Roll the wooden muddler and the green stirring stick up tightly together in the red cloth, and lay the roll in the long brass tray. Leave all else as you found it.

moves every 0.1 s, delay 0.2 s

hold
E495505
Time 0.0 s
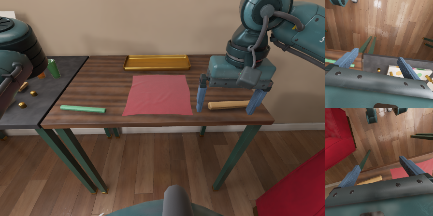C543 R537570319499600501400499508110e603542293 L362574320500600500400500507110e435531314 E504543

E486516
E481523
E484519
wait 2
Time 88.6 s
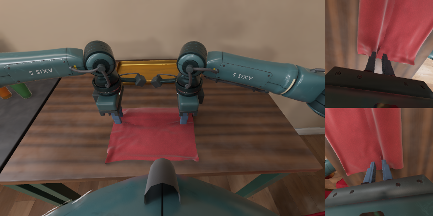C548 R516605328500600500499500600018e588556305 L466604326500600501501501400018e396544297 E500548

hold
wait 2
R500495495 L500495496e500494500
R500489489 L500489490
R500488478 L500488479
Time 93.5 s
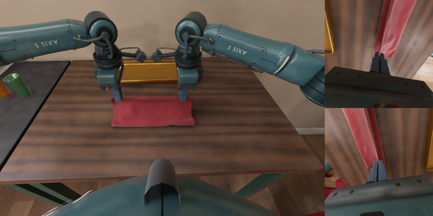C548 R516595344500600499499501600002e581550308 L466594342499600500501500400002e403538301 E500548

R500518527 L499518527
R500516520 L499516520
R500514513 L499514513
R500509506 L500508507
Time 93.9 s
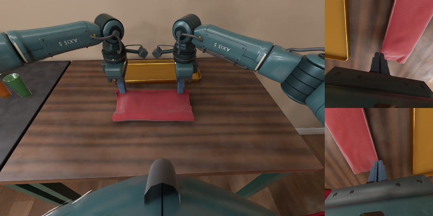C548 R516601358500600499499501600002e573551310 L466601357499600500501500400002e411542305 E500548

L499503502
R500500500
hold
hold
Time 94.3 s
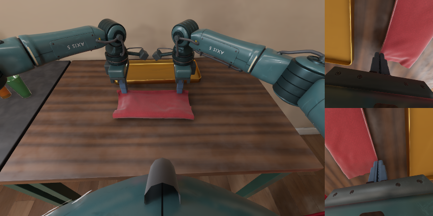C548 R516605362500600500499500600002e571552310 L466604360499600500501500400002e413544306 E500548

hold
R500502499500500500518 L500502499500500500518
R500504498 L500504498
hold
hold
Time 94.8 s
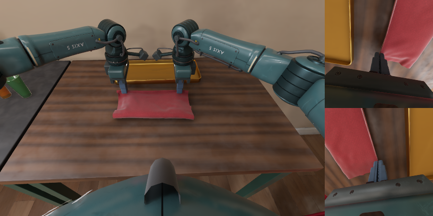C548 R516605362500600500499500600004e571553310 L466605360499600500501500400004e413544306 E500548

R500500500
hold
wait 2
R501493498500500500514 L499493498500500500514
R503485494500500500540 L498485494500500500540
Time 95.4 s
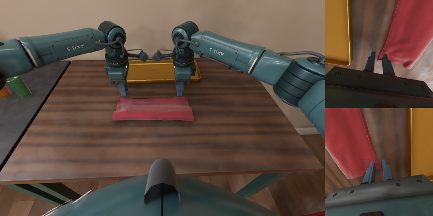C548 R516606362500600500499500600020e571553310 L466605360499600500501500400020e413544306 E500548

R506482480500500500540 L497482481500500500540
R509485466500500500540 L497485467500500500540
R510492458500500500535 L497492458500500500535
R510500456 L497500457
